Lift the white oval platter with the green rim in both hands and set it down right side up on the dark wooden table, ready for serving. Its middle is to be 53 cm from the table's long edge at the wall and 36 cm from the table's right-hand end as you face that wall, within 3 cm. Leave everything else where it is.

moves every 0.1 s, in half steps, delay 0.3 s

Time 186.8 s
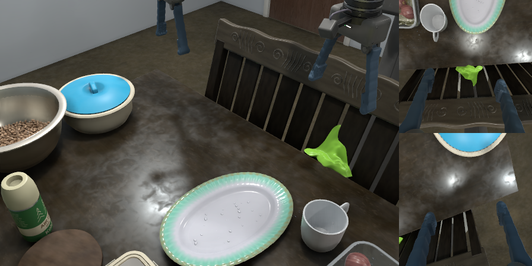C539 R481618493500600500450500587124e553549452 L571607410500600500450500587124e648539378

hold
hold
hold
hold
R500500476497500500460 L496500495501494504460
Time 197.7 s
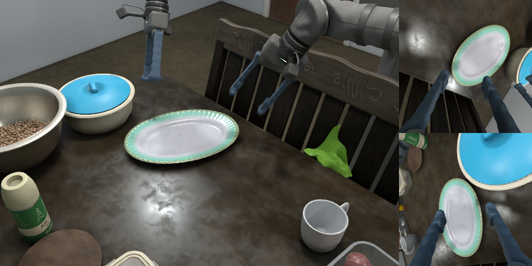C539 R467633472489582443466551579097e535539469 L529632444450586508418449527079e631569392

hold
hold
hold
hold
hold
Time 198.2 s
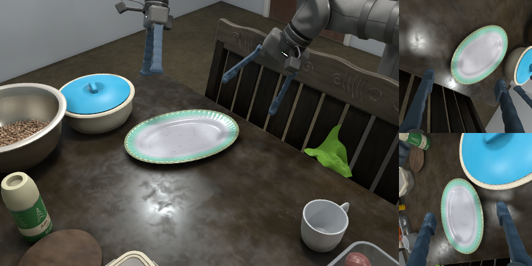C539 R467630473489582443467551580124e535537469 L529630444450586508418450527124e631568391

hold
hold
hold
hold
hold
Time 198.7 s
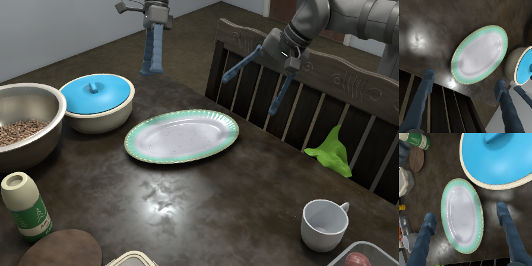C539 R467630473489582443467551579124e535538469 L529630444450586508418450527124e630568392

done
